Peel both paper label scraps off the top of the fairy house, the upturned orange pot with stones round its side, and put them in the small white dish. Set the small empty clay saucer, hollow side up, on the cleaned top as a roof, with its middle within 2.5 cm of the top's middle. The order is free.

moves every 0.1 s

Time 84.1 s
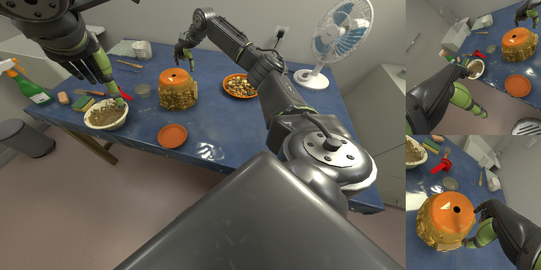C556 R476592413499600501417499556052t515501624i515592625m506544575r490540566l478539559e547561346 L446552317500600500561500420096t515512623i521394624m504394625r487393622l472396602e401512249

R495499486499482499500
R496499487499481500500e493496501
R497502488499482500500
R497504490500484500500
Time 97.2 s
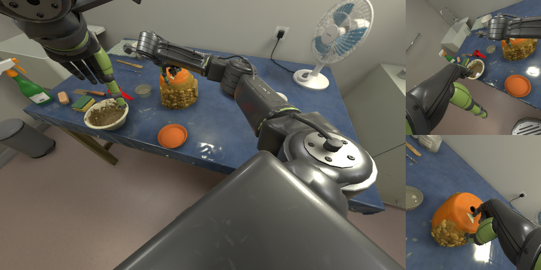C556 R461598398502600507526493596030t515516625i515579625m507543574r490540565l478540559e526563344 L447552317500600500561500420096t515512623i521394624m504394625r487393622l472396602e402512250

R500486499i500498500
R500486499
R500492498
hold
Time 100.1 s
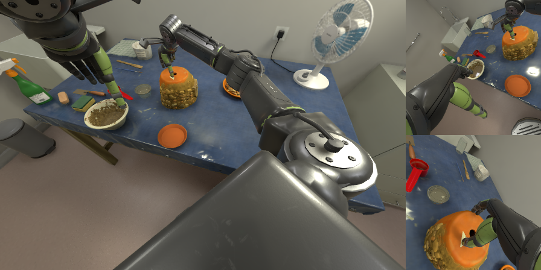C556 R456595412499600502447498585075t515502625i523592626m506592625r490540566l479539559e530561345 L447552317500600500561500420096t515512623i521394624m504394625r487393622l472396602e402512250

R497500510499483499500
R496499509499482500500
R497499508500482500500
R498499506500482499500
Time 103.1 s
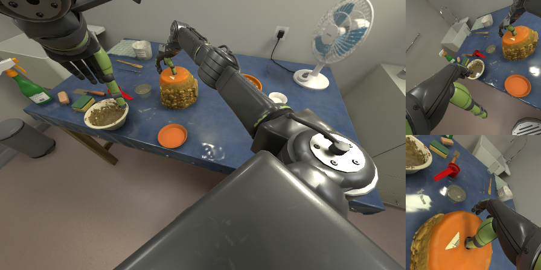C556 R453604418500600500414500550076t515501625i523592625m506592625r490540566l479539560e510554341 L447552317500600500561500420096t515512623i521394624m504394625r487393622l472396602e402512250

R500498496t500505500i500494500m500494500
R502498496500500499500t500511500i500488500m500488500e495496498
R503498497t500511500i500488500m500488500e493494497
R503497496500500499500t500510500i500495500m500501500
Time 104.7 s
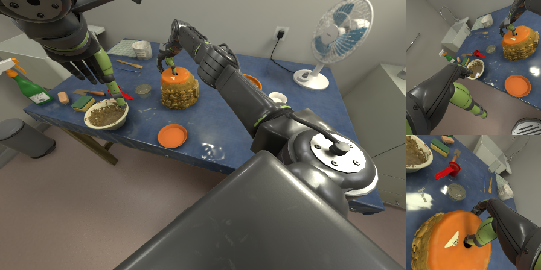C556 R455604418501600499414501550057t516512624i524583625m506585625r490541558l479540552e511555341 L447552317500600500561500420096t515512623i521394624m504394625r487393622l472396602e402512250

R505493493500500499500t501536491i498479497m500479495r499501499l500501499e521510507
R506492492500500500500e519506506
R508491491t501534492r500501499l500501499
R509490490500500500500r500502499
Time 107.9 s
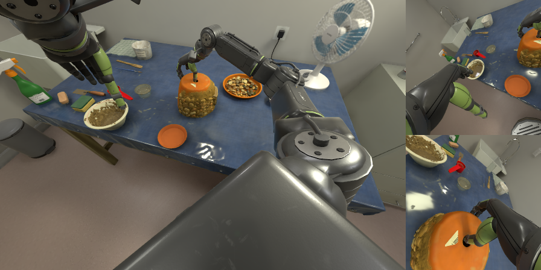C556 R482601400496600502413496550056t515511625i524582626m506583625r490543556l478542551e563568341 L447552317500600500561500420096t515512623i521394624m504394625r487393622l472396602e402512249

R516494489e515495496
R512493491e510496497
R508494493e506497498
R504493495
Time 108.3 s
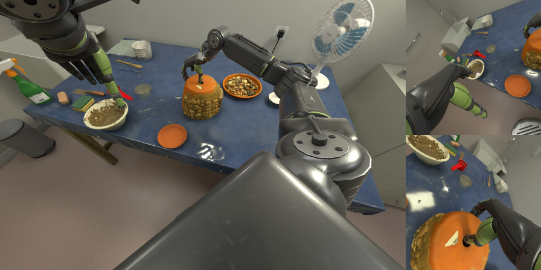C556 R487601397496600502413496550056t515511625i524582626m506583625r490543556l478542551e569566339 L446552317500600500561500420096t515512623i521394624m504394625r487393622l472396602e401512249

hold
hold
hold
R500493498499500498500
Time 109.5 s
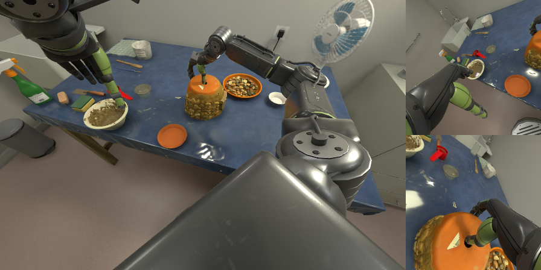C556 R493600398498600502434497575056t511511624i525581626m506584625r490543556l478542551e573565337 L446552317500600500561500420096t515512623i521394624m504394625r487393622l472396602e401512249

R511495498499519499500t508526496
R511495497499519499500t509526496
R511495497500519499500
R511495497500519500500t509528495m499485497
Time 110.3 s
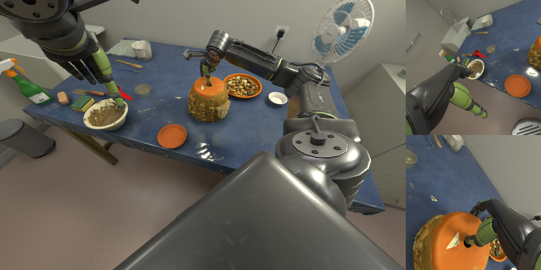C556 R503600397500600503483497598056t512511625i525581626m506583625r490543556l478542551e575565336 L446552317500600500561500420096t515512623i521394624m504394625r487393622l472396602e401512249

R511495495500519500500
R511495494500519499500
R511495494500520499500
R511495494500520500500e496500502
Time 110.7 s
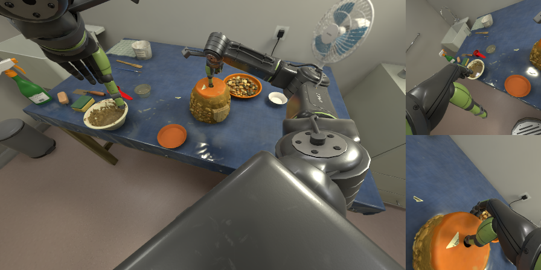C556 R509600396501600503510497599056t513511625i525581626m506583625r490543556l478542551e574565336 L446552317500600500561500420096t515512623i521394624m504394625r487393622l472396602e401512249

R511494493500519500500t510531494e496499502
R511494493500519499500e496500502
R511495493500519499500e496501502
R509495494500517500500
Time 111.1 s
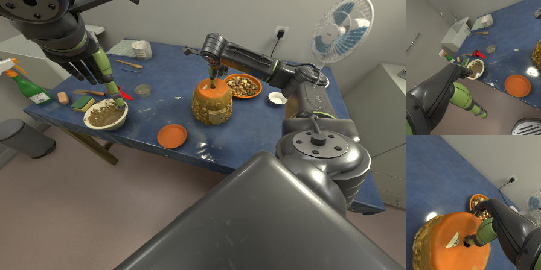C556 R514601394501600502536497593056t514511625i525581626m506583625r490543556l478542551e573565337 L446552317500600500561500420096t515512623i521394624m504394625r487393622l472396602e401512249

R507495494500513500500
R503495496499508500500
R501496498
R499497498499501500500
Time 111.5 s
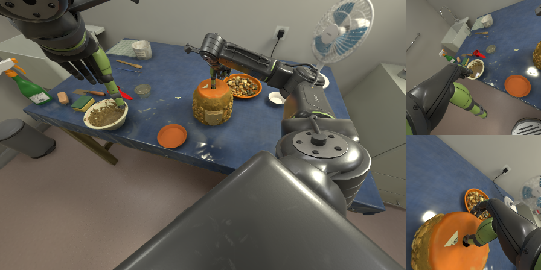C556 R516601393501600501547498588056t517511625i525581626m505582625r490543556l478542551e572566337 L446552317500600500561500420096t515512623i521394624m504394625r487393622l472396602e401512249

R500497498499501500500
hold
R500495498
Rt502531493i497483497m500487497
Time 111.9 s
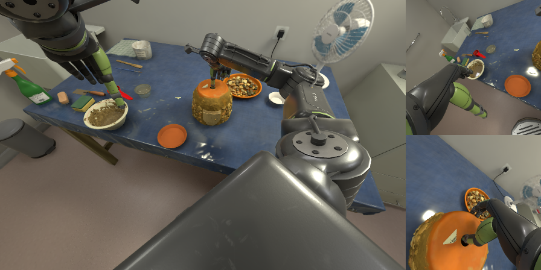C556 R516601393501600500547499588056t519511625i525582626m505581625r490543556l478542551e572566338 L446552317500600500561500420096t515512623i521394624m504394625r487393622l472396602e401512249

hold
R499499498500500502500t501524496i498487498m500490498
Rt500508500i500495500m500497500
Rt501499500i501501500m500501500
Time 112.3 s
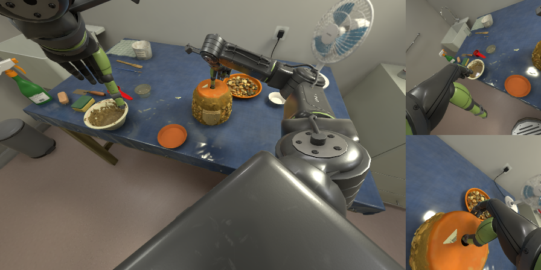C556 R516602394500600501547499588057t519511625i524583626m505582625r490543556l478542551e573566338 L446552317500600500561500420096t515512623i521394624m504394625r487393622l472396602e401512249

Rt501496500i501503500m500502500
Rt501495500i500504500m500504500
R500500498t498495500i500504500m501505500r500498504l500498504
Rt497498500i499502500r500499503l500499503
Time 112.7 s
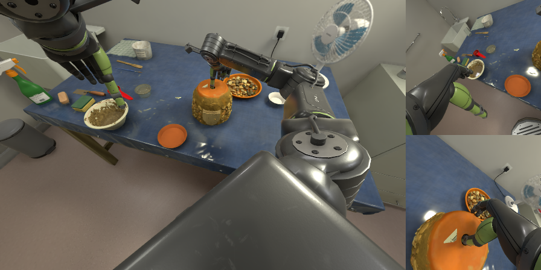C556 R516601394500600501547500588066t519506625i524587626m505587625r490543557l478541552e572566338 L446552318500600500561500420096t515512623i521394624m504394625r487393622l472396602e401512250

Rt497500499i500500499m501500500r500498506l501498506
Rt498501499r500499504
R500496498i500499500r500500504l500500503
R500493498t499501500r500500502l500500502
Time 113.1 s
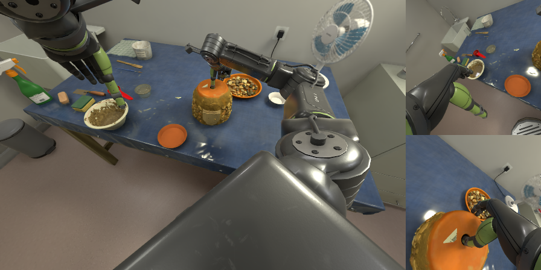C556 R516601393500600500547500588066t516506624i524587625m506587625r490541563l479539557e573566338 L446552318500600500561500420096t515512623i521394624m504394625r487393622l472396602e401512250

R499485499r500500502
R500478499r500500502
R500473498r500500502l501500501
R500472498r500499501
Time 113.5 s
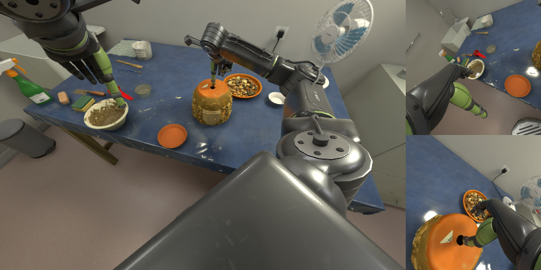C556 R516593393500600500547500588065t515507624i524587625m506587625r490541565l479539559e572564339 L446552318500600500561500420096t515512623i521394624m504394625r487393622l472396602e401512250

R499482499
R500493499
hold
hold
hold
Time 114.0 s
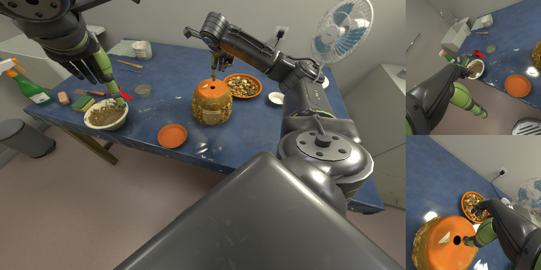C556 R516589394500600500547500588065t515507624i524587625m506587625r490540566l479539559e571563339 L446552318500600500561500420096t515512623i521394624m504394625r487393622l472396602e401512250

hold
R499498499
hold
hold
R500499499
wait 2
Rt504502501i500504500m500501500
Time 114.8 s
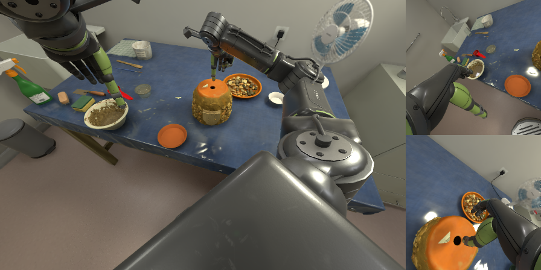C556 R516589394500600500547500588065t515507624i524587625m506587625r490540566l479539559e571563339 L446552318500600500561500420096t515512623i521394624m504394625r487393622l472396602e401512250

Rt529517500i501516498m500511501r500499505l500500501
Rt551542487i502539487m500530499r498509535l500499513
Rt549564469i502544478m499550488r493552554l492520540
Rt519572456i501533479m498550478r493595530l483562537
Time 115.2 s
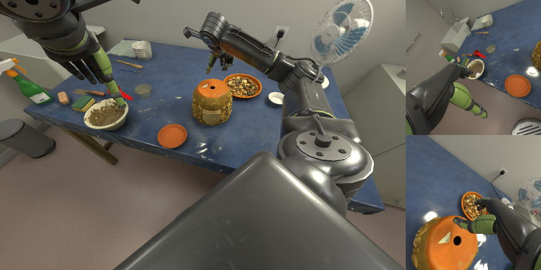C556 R516589394500600500547500588061t568546613i526624614m506620624r488552606l479540579e571563339 L446552318500600500561500420096t515512623i521394624m504394625r487393622l472396602e401512250

Rt489557461m498533479r495587498l478577512
Rt482531479i500507493m499513489l488556489
Rt489511494i501502498m500502498l498517491
Rt496497506i501494506m500479515r501493505l500503497
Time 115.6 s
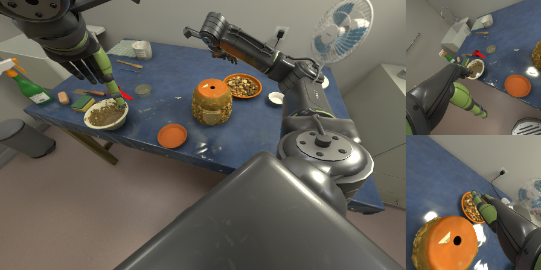C556 R516589394500600500547500588030t560602575i526641600m504651604r483638604l460615592e571563339 L446552318500600500561500420096t515512623i521394624m504394625r487393622l472396602e401512250

Rt493489514i502482515m500422519r503450517l502483509
Rt485483516i502477517m501395480r506408492l511441505
Rt477482513i502483511m501420444r506416451l518425473
Rt483488505i501489506m501469449r503457440l513448453
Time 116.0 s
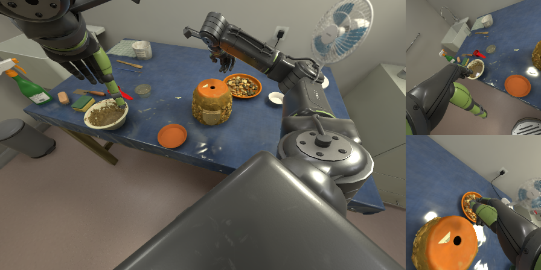C556 R516589394500600500547500588000t543585593i529618618m505543591r489545596l470553595e571563339 L446552318500600500561500420096t515512623i521394624m504394625r487393622l472396602e401512250

Rt490494502i500491504l508485460
Rt498498499m500500493
Rt499498500m500501494r500500497l501501495
R491498499501500499500
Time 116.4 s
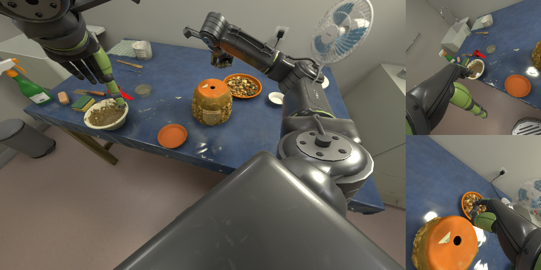C556 R516589394500600500547500588000t533579594i529610622m505540566r490538559l478538555e571563339 L446552318500600500561500420096t515512623i521394624m504394625r487393622l472396602e401512250

R476497500502499499500t500499500
R461496500503498499500t500499500
R451496500504497498500e458499512
R447497500504497498500
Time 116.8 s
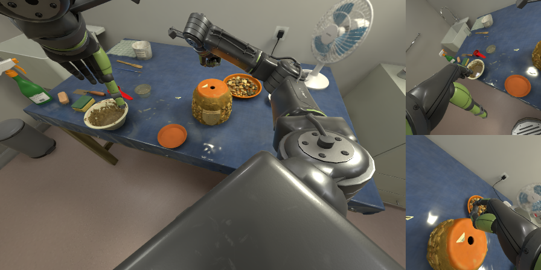C556 R501588395502600504545495589000t533578594i529610622m505541564r490537559l478538554e558564344 L446552318500600500561500420096t515512623i521394624m504394625r487393622l472396602e401512250

R446497501505497498500
R447499501505497498500
R447502500505497499500
R450510500505497499500
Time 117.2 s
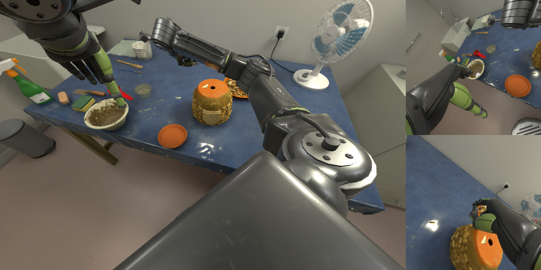C556 R478589396504599511541489591000t533578594i529610622m505541564r490537559l478538554e537564346 L447552318500600500561500420096t515512623i521394624m504394625r487393622l472396602e402512250

R455520500505497498500
R466532499505497498500
R481544497505496499500e488519494
R495551497505496499500e501522495
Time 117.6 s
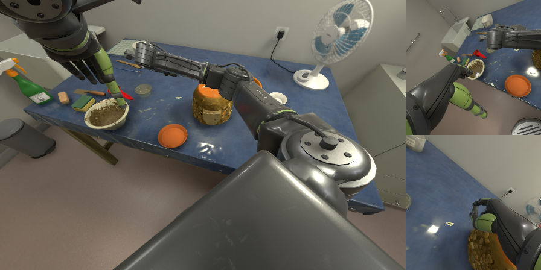C556 R464602397507598517536481591000t533578594i529610622m505541564r490537559l478538554e525569343 L447552318500600500561500420096t515512623i521394624m504394625r487393622l472396602e402512250

R502552497505497498500
R504552497505497498500
R504552496505497499500
R503546497503497499500
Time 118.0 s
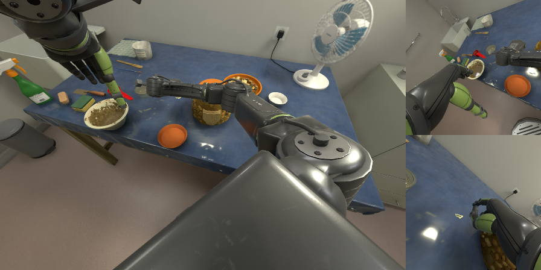C556 R465625396508597525531474591000t533578594i529610622m505541564r490537559l478538554e527580340 L447552318500600500561500420096t515512623i521394624m504394625r487393622l472396602e402512250

R503535497
R502521498501500500500e499507496
hold
R500500499
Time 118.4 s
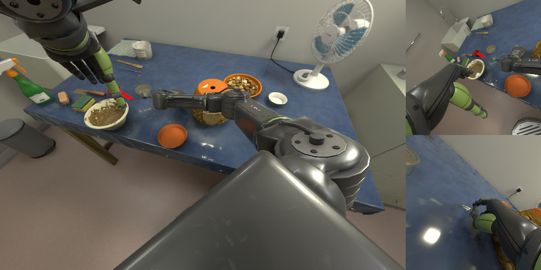C556 R465636396509596526530472591000t533578594i529610622m505541564r490537559l478538554e527584338 L447552318500600500561500420096t515512623i521394624m504394625r487393622l472396602e402512250

hold
hold
R500503499
R501508500
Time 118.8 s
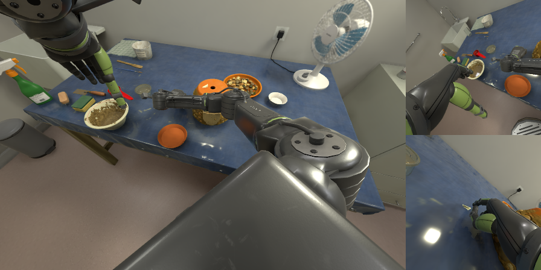C556 R465637396508596526530473591000t533578594i529610622m505541564r490537559l478538554e527585338 L447552318500600500561500420096t515512623i521394624m504394625r487393622l472396602e402512250

R501509500
R500506499
R500504499
R500503499
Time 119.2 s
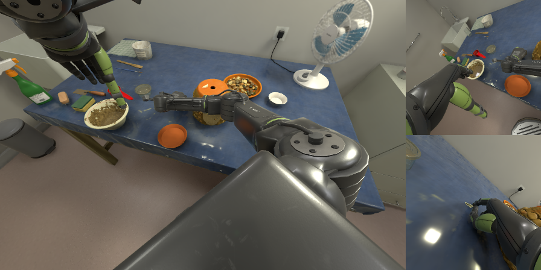C556 R466641396508596526531473591000t533578594i529610622m505541564r490537559l478538554e526586337 L447552318500600500561500420096t515512623i521394624m504394625r487393622l472396602e402512250

hold
hold
hold
R500496499
R500493499
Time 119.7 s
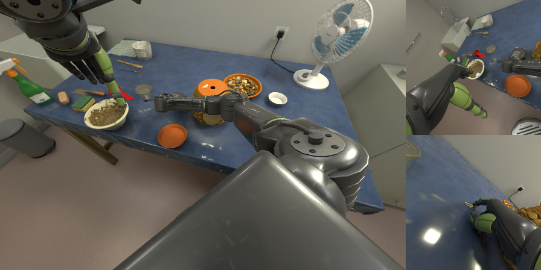C556 R466640396508596526530472591000t533578594i529610621m505541564r490537559l478538554e526586337 L447552318500600500561500420096t515512623i521394624m504394625r487393622l472396602e402512250

R500488499
R500484499
R500478499
R500474499
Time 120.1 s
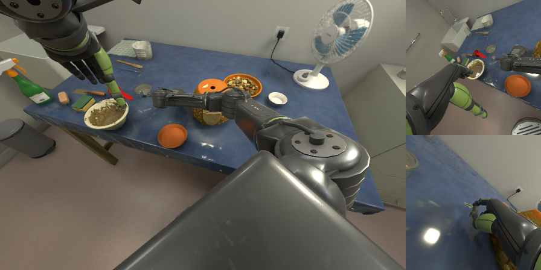C556 R466633396508596526530472591000t533578594i529610622m505541564r490537559l478538554e527584338 L447552318500600500561500420096t515512623i521394624m504394625r487393622l472396602e402512250

R500482499
R500493498
hold
R500498499
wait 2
